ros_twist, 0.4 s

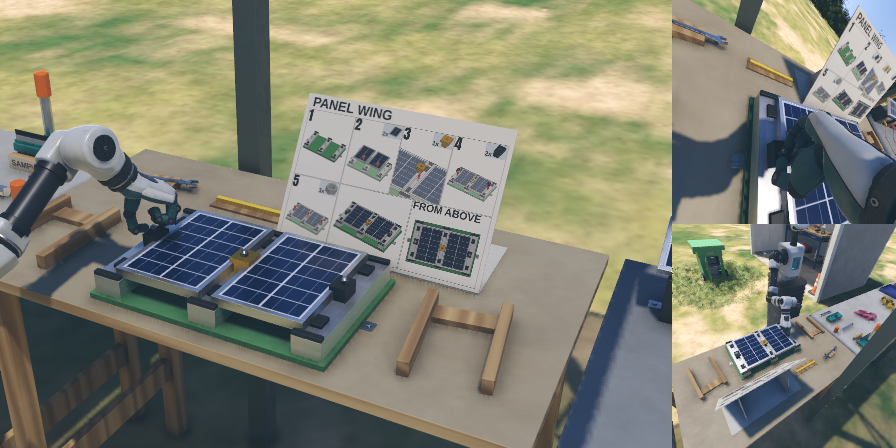R 554 -404 73, -1 0 -100, 89 -46 -1, 8, tips 18 31 106, 18 65 108, 6 43 71, -10 41 61, -22 39 56. Base. Camera -515 -1292 811, 80 39 -47, 44 -90 2

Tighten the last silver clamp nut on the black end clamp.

twist: {linear: {x: 0.003, y: 0.001, z: -0.003}, angular: {x: -0.02, y: -0.01, z: 1.96}}
gripper: {position: 0.008}
thumb: {thumb_x: -0.002, thumb_y: 0.000, thumb_z: 0.004}
index: {index_x: 0.000, index_y: -0.002, index_z: -0.002}
middle: {middle_x: 0.000, middle_y: -0.001, middle_z: 0.002}
ring: {ring_x: 0.000, ring_y: -0.002, ring_z: 0.006}
little: {little_x: 0.000, little_y: -0.001, little_z: 0.006}
cmd_vel: {linear: {x: 0.000, y: 0.000}, angular: {z: 0.000}}
